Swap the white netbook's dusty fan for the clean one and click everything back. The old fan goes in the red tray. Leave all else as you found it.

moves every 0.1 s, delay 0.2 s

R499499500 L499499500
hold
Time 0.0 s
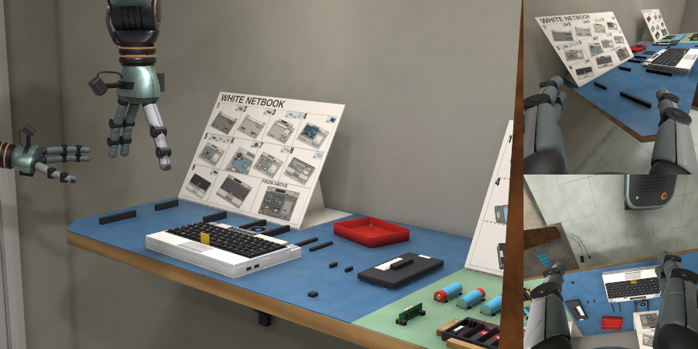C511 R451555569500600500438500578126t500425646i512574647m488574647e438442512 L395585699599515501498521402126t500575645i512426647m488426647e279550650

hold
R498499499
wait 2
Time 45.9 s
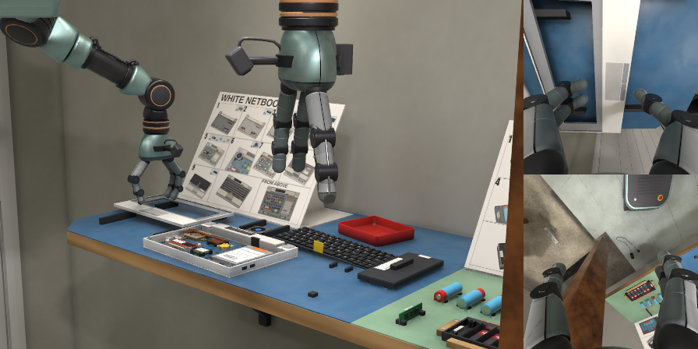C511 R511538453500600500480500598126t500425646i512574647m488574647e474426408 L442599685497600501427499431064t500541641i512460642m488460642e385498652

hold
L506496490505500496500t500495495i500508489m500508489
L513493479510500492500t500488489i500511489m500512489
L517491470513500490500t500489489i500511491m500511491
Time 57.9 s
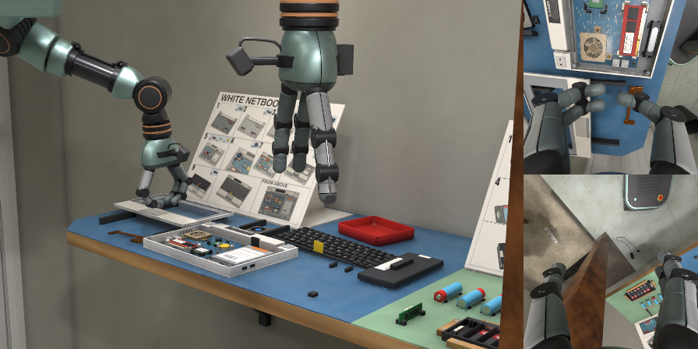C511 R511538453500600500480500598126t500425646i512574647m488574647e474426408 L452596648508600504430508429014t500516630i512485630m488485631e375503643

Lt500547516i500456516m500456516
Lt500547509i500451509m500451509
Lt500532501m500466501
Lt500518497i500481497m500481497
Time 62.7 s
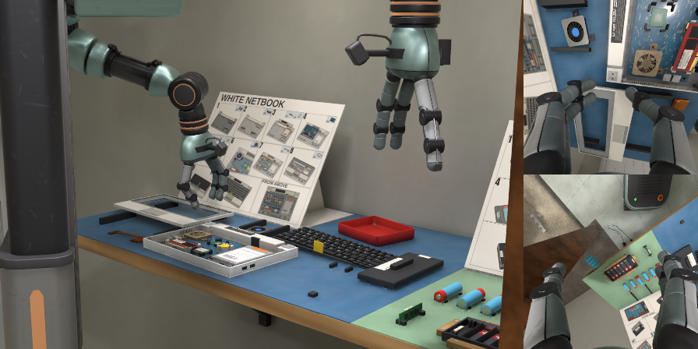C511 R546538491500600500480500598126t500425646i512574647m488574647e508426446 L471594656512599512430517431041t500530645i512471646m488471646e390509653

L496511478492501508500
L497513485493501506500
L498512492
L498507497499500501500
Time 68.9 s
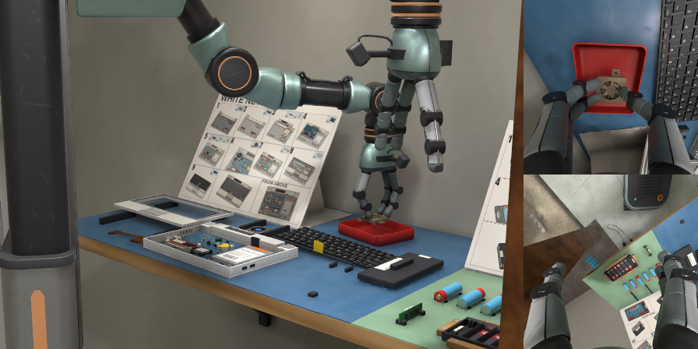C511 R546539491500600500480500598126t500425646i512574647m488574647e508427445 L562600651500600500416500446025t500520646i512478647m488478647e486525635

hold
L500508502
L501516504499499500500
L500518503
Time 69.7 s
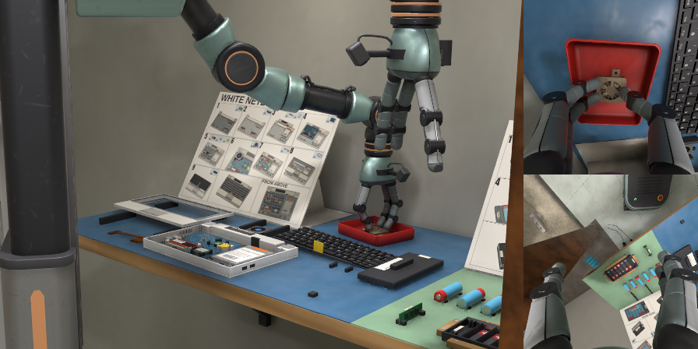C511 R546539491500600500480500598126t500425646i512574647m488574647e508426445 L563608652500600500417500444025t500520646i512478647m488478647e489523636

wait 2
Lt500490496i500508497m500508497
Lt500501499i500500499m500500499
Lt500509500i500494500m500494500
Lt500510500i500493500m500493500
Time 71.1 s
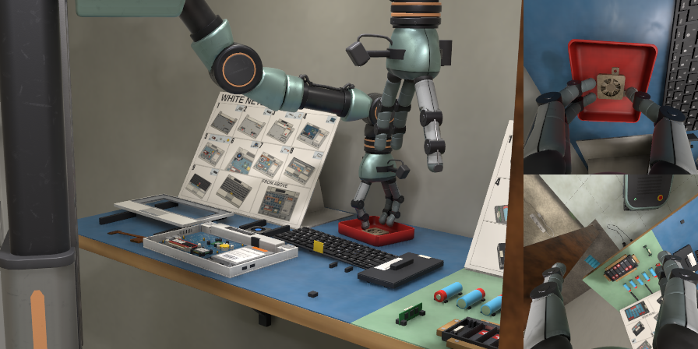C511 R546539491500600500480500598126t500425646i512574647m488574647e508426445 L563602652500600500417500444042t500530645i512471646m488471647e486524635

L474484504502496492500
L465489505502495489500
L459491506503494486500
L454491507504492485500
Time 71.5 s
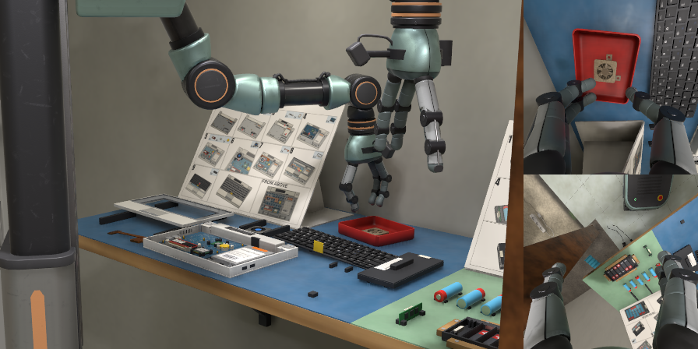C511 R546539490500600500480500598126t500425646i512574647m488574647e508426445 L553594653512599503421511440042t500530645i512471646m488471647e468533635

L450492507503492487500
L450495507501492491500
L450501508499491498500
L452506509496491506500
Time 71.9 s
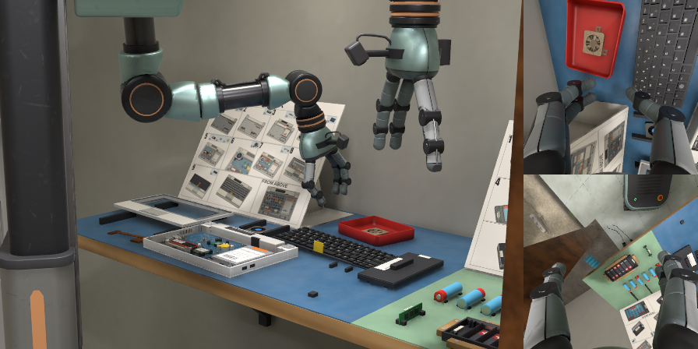C511 R546538490500600500480500598126t500425646i512574647m488574647e508426446 L533591655529595510432528433042t500530645i512471646m488471647e437536636

L455509509494492512500
L456511508494493515500
L460513507494493514500
L464514506494494513500
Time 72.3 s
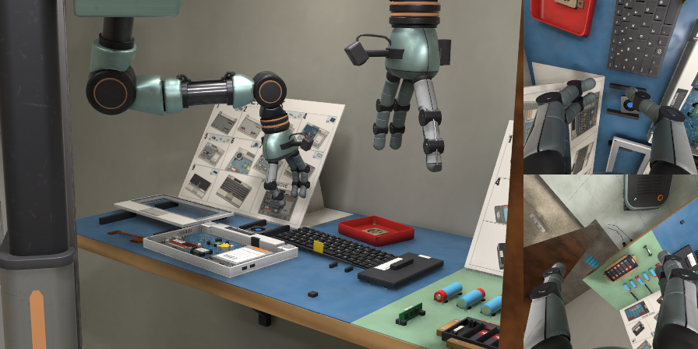C511 R546538491500600500480500598126t500425646i512574647m488574647e508426446 L510595659512599505438511422042t500530645i512471646m488471647e425532645

L473516504496496509500
L486517502498498505500
L496513501499499502500
hold
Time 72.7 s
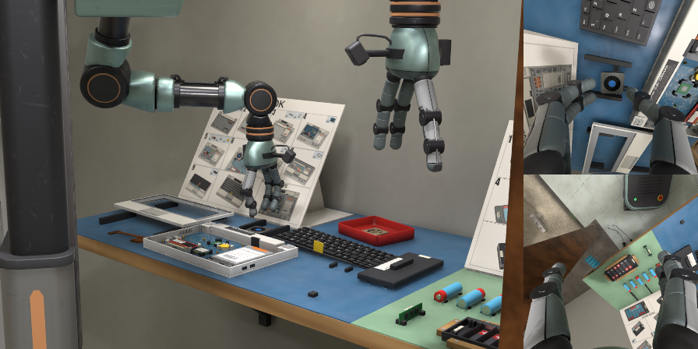C511 R546538491500600500480500598126t500425646i512574647m488574647e508426446 L501602660500600500442500418042t500530645i512471646m488471647e423530649

hold
L499499500
hold
hold
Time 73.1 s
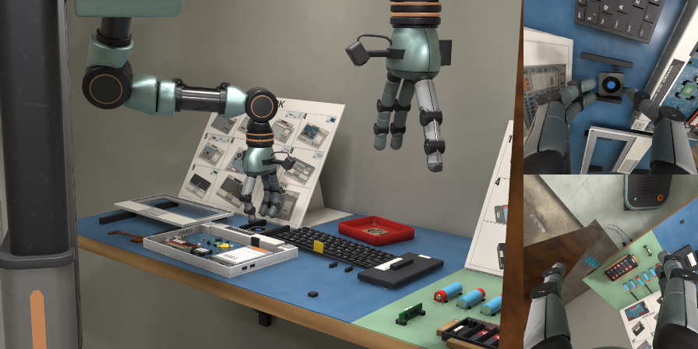C511 R546539491500600500480500598126t500425646i512574647m488574647e508426446 L501603660500600500442500418042t500530645i512471646m488471647e423531649

hold
hold
L499506500
L499512500
L499514500
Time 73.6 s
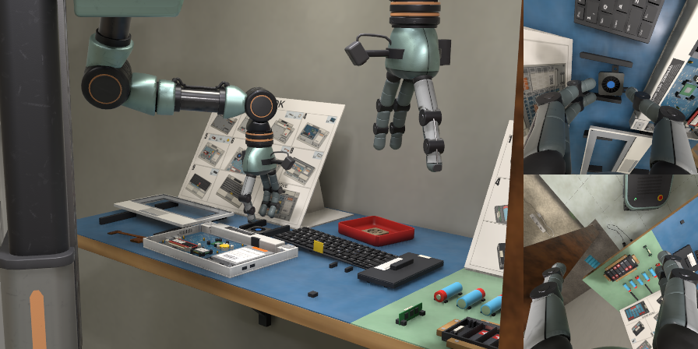C511 R546538491500600500480500598126t500425646i512574647m488574647e508426446 L501604660500600500442500418042t500530645i512471646m488471647e424531648

L499512501
L499506501
hold
hold
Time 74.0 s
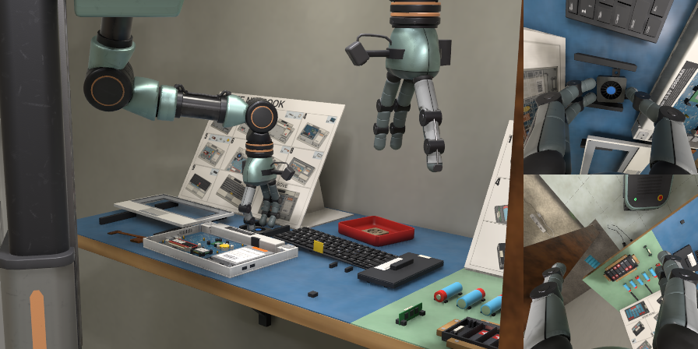C511 R546538491500600500480500598126t500425646i512574647m488574647e508426446 L501609660500600500442500418042t500530645i512471646m488471647e425532647

Lt500496500i500504500m500504500
Lt500495500i500505500m500505500
Lm500505500
Lt500495500i500505500m500505500
Lt500495500i500505500m500505500
Lt500495500i500505500m500505500
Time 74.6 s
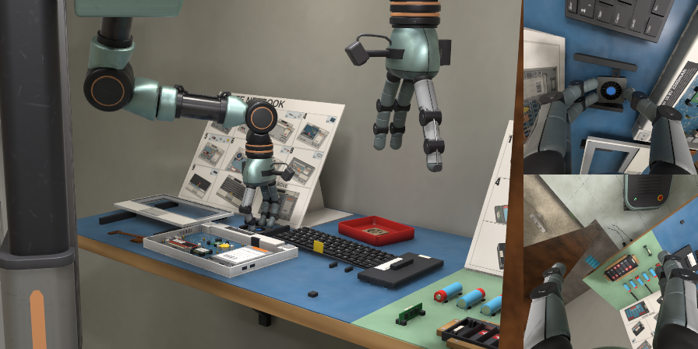C511 R546538491500600500480500598126t500425646i512574647m488574647e508426446 L501609660500600500442500418033t500525645i512476647m488476647e425532647

Lt500495500i500505500m500505500
Lt500498500i500505500m500505500
Lt500501500i500500499m500505500
Lt500495499i500503499m500503499
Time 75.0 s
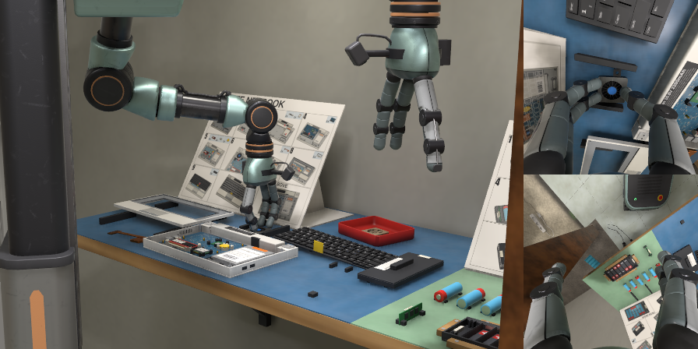C511 R546538490500600500480500598126t500425646i512574647m488574647e508426446 L501609660500600500442500418026t500522646i512480647m488480647e425532647

Lt500489496i500507497m500507497
Lt500482493i500512496m500512495
Lt500482493
L498500500i500513496
L499499500
hold
L499498500
hold
L499496500
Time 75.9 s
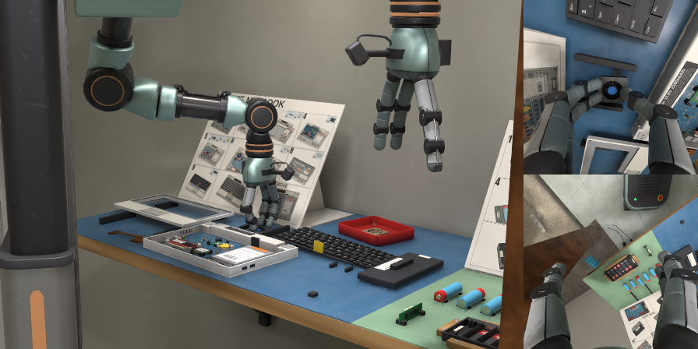C511 R546538491500600500480500598126t500425646i512574647m488574647e508426446 L501609660500600500442500418025t500522646i512480646m488480647e424532647

L499484500
L496473500501501499500
L488470496503502496500
L479474491504503494500
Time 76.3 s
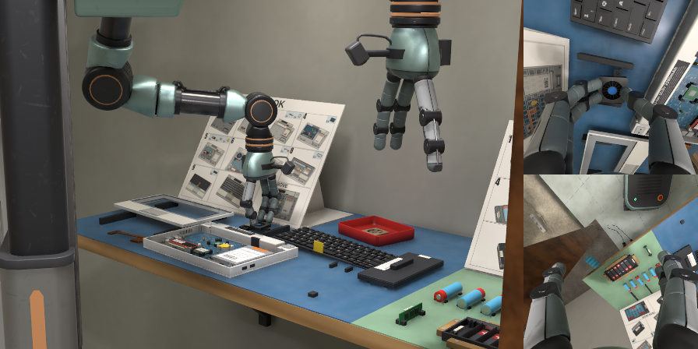C511 R546538491500600500480500598126t500425646i512574647m488574647e508426446 L500602660501600500442501419025t500522646i512480646m488480647e422530649

L468481486506505491500
L459487481507507490500
L456495479503507496500
L457502480498507504500
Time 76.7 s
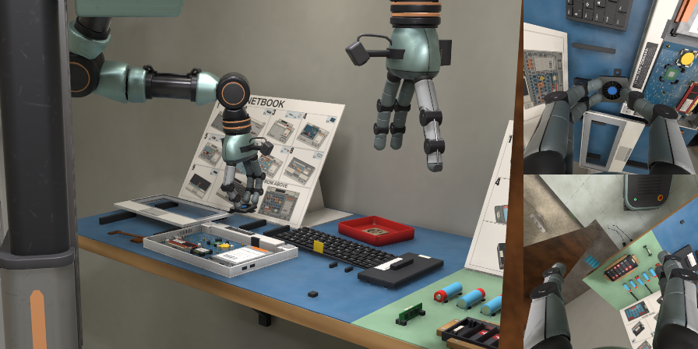C511 R546538491500600500480500598126t500425646i512574647m488574647e508426446 L488594654513599509437515424025t500522646i512480647m488480647e402522647

L462509482495507509500
L469514486494506511500
L480518492495504508500
L491518496
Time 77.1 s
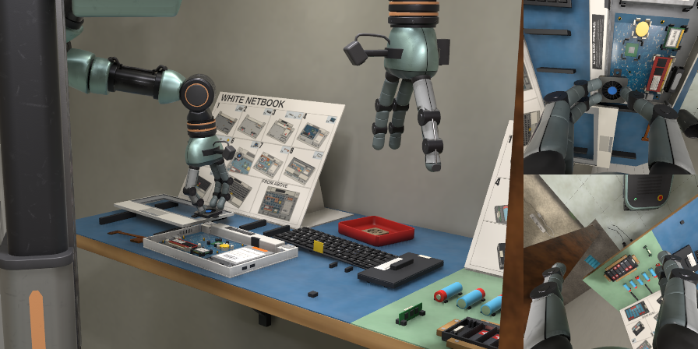C511 R546538490500600500480500598126t500425646i512574647m488574647e508426446 L470598645502600501428502431025t500522646i512480647m488480647e393516643

L496512499499500501500
hold
hold
hold
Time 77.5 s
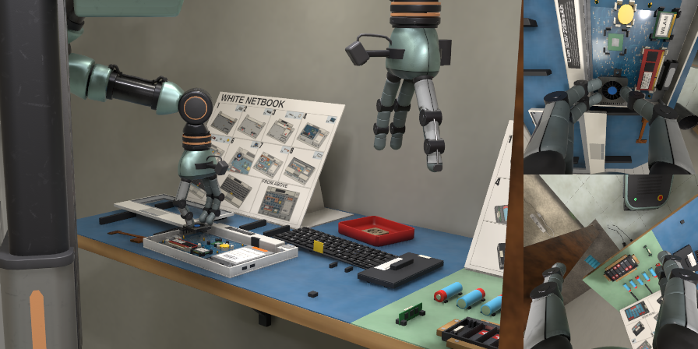C511 R546538490500600500480500598126t500425646i512574647m488574647e508426446 L469602644500600500428500431025t500522646i512480647m488480647e394518640

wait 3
R499499500
hold
hold
L500505500
L500510501499499501500
L500511501
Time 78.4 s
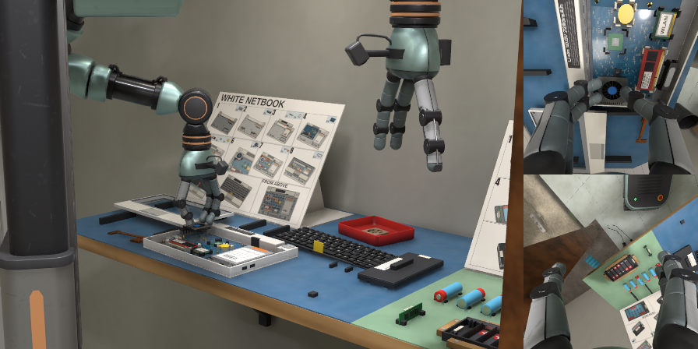C511 R546538490500600500480500598126t500425646i512574647m488574647e508426446 L469602644500600500428500431025t500522646i512480647m488480647e394518640

L500509501
L500505500
hold
L499500500
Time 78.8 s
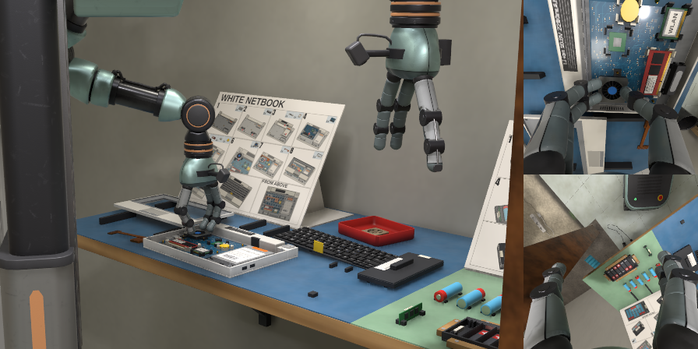C511 R546538490500600500480500598126t500425646i512574647m488574647e508426446 L469607645499600499428499430025t500522646i512480647m488480647e396520639

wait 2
Lt500484494i500511496m500511496
Lt500492497i500505498m500505498
Lt500502499i500497499m500497499
Lt500505500i500495500m500494500
Lt500506500i500494500m500494500
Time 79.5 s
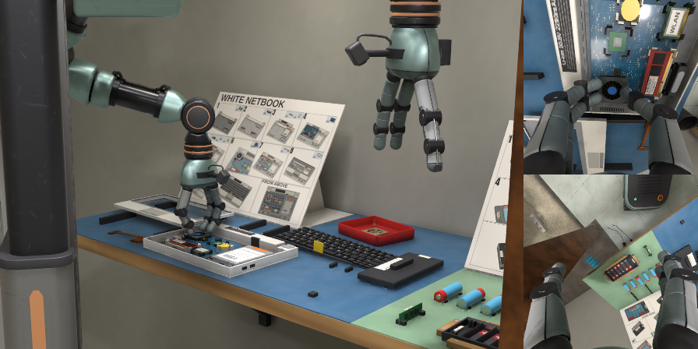C511 R546538490500600500480500598126t500425646i512574647m488574647e508426446 L469607645499600499428499430026t500522645i512479646m488479646e396520639

Li500496501
Lt500502500m500498500
hold
L499495500
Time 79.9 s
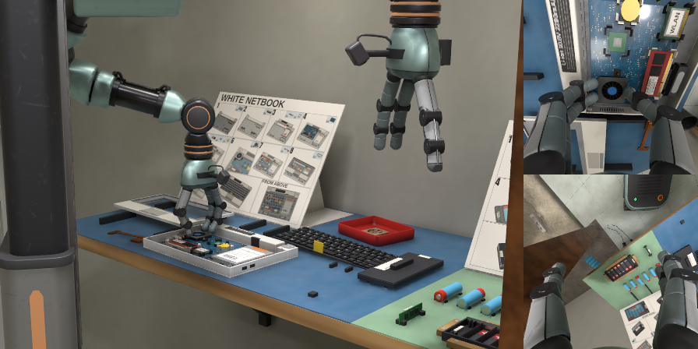C511 R546538490500600500480500598126t500425646i512574647m488574647e508426446 L469607645499600499428499430037t500528645i512474647m488474646e396520639

L499485500
L500480501
L503480503501500499500
L506485504502500498500
L510492506503501496500
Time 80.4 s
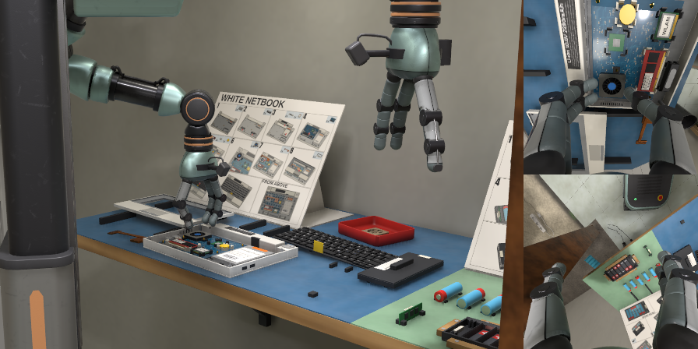C511 R546538490500600500480500598126t500425646i512574647m488574647e508426446 L470601645500600499428499430037t500528645i512474647m488474646e394517642

L509497505503501497500
hold
hold
hold
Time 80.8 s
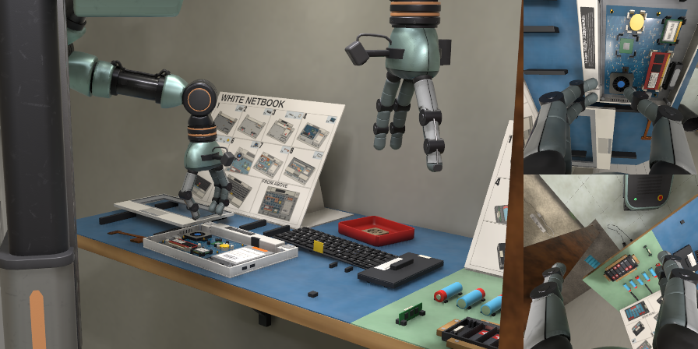C511 R546538490500600500480500598126t500425646i512574647m488574647e508426446 L473598647503600503428505431037t500528645i512474647m488474646e395518642

hold
Lt500507503i500493502m500494503
Lt500519504i500478504m500478504
Lt500537502i500467502m500465502
Lt500537499i500460498m500464499
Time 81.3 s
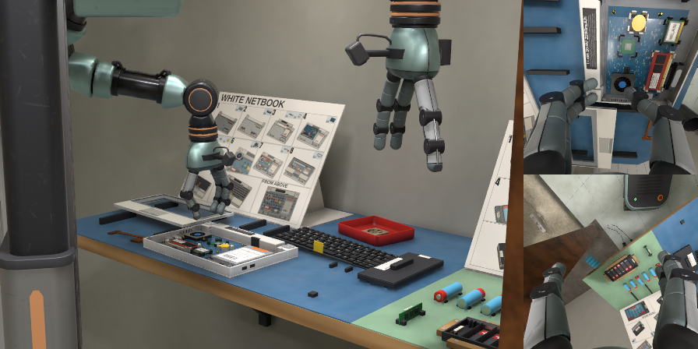C511 R546538490500600500480500598126t500425646i512574647m488574647e508426446 L473598647503600503428505431044t500531647i512471648m488470648e395518642

Lt500530496i500471496m500472496
Lt500515496m500484496
hold
Lt500502499
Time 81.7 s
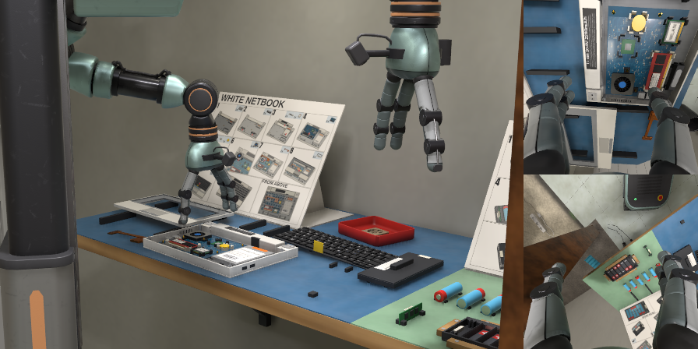C511 R546538490500600500480500598126t500425646i512574647m488574647e508426446 L473598647503600503428505431124t500571647i512430648m488431648e395518642

B499500500
Lm500499500 B493496500
B482489500
B469481501
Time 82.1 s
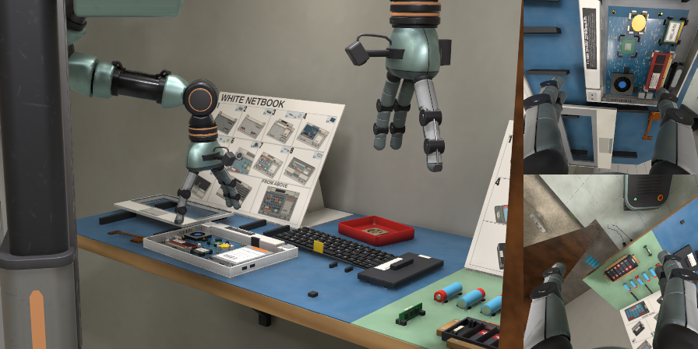C511 R546539490500600500480500598126t500425646i512574647m488574647e507426445 L473598647503600503428505431126t500575645i512427647m488427646e394518642

L495497496 B458476501
B452472501
B449470501
B452472501
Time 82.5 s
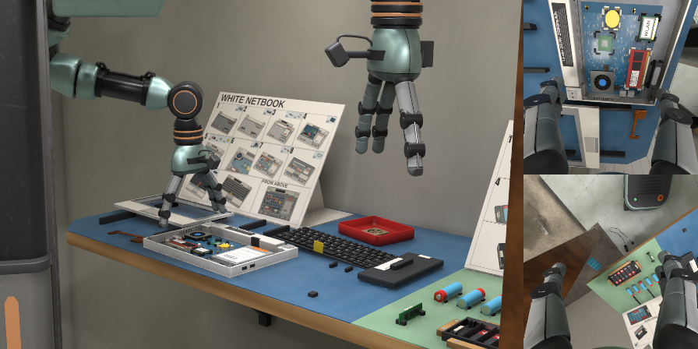C511 R534539480499600500480500598126t500425646i512574647m488574647e492427432 L461598636503600503428504431126t500575645i512427647m488426646e379517629

B457475501
B468481500
B480489500
hold
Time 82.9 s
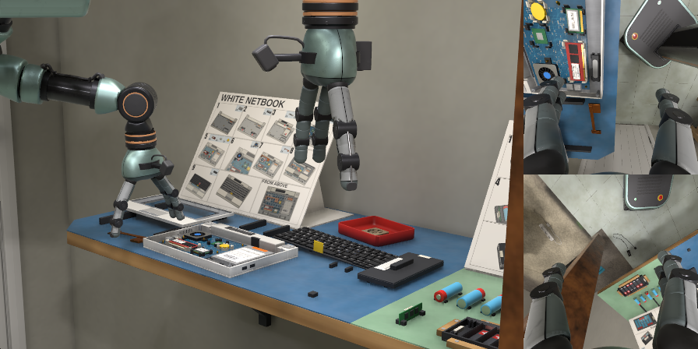C511 R515538463500600500480500598126t500425646i512574647m488574647e477426418 L442597619504600504428505431126t500575645i512427647m488426646e363518614

hold
hold
hold
hold
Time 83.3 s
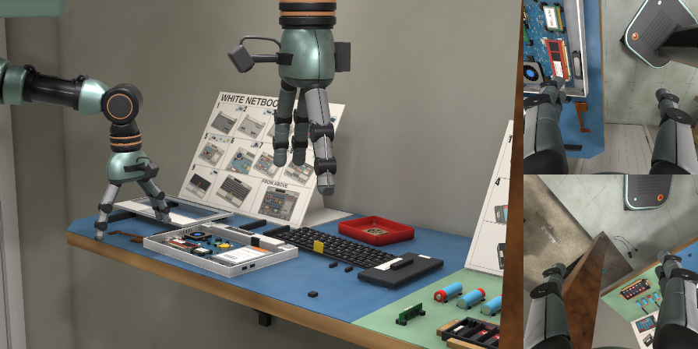C511 R513538462500600500480500598126t500425646i512574647m488574647e476426418 L440598618504600503428505431126t500575645i512427647m488426646e362518613

hold
hold
hold
hold
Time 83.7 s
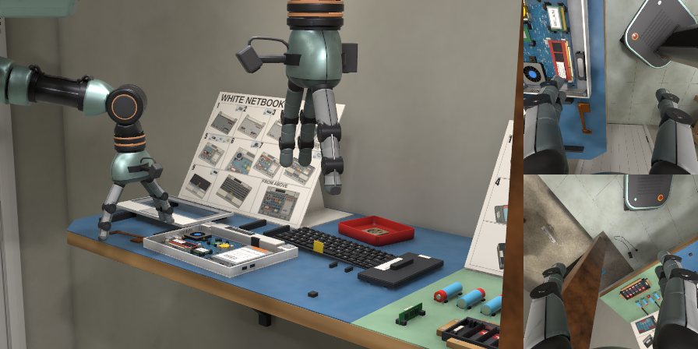C511 R513538462500600500480500598126t500425646i512574647m488574647e476426417 L440598618503600503428505431126t500575645i512427647m488426646e362518613

Lt500499500m500501500
L499499503501500499500t500490500i500509500m500510500
L498498505t500488500i500511500m500512500
L497498506502500498500t500489500i500511500m500512500
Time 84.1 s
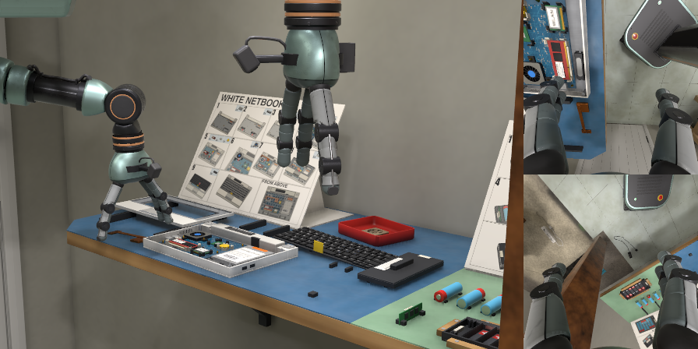C511 R513538462500600500480500598126t500425646i512574647m488574647e476426417 L440598618504600504428505431126t500574645i512427647m488427647e361518613

L496499508502499498500t500492500i500510500m500511500
L496498511503499497500t500494500i500510500m500512500
L497498512503499497500t500494500i500510500m500512500
L497498513504499497500t500494500i500510500m500511500
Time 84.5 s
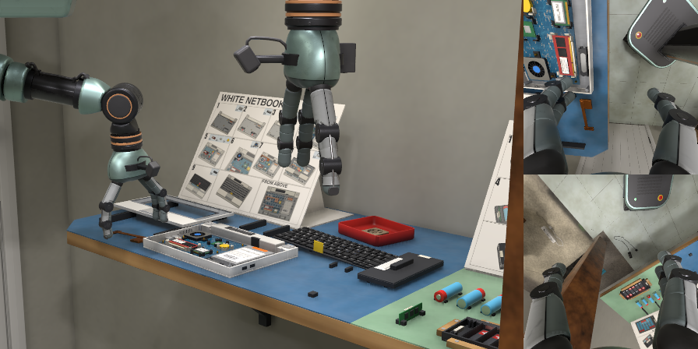C511 R513538462500600500480500598126t500425646i512574647m488574647e476426417 L439597621506600507429509430102t500560646i512441647m488442647e360515617

L497498514504500497500t500493500i500510499m500512495
L497497513504500496500t500493500i500511495m500512491
L496497513503499496500t500492500i500511490m500513485
L496498514503499497500t500491497i500513485m500511488
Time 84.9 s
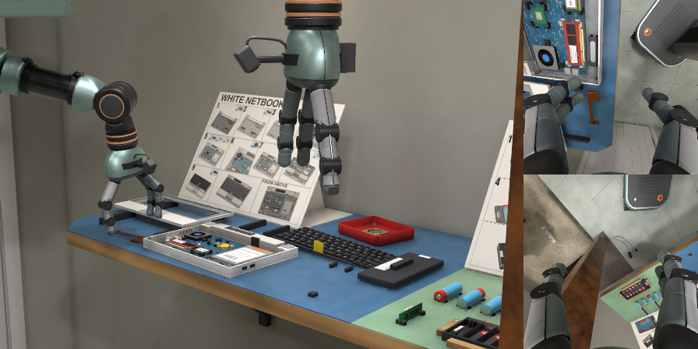C511 R513538462500600500480500598126t500425646i512574647m488574647e476426417 L439596627511599512430516431080t500553646i512454647m488458644e357510623

L497499514502500498500t500491494i500511488m500510493
L497500514501500498500t500491491i500510493m500510498
L497501515500499499500t500490487i500510497m500512499
L497502514498499500500t500489489i500513499m500511499
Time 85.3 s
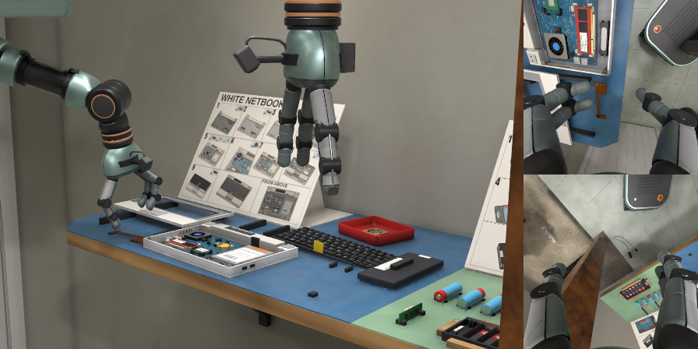C511 R513538462500600500480500598126t500425646i512574647m488574647e476426417 L437596633515598516431522431054t500542642i512470632m488472631e357504632

L497502512497500500500t500491493m500506500
L497502512497500501500t500493497i500505500m500504500
L497502512496500502500t500495499i500503500
L498503512496500502500t500495500m500501500
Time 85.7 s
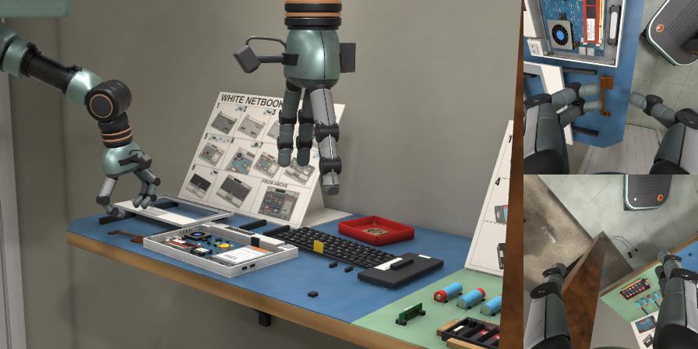C511 R513538462500600500480500598126t500425646i512574647m488574647e476426417 L436597639515598513432520429030t500529630i512482630m488483631e360499642

L497504513496500502500t500492500
L498504512495500501500
L498503512495500501500t500494500
L497504511496499502500t500499500i500501500m500501500
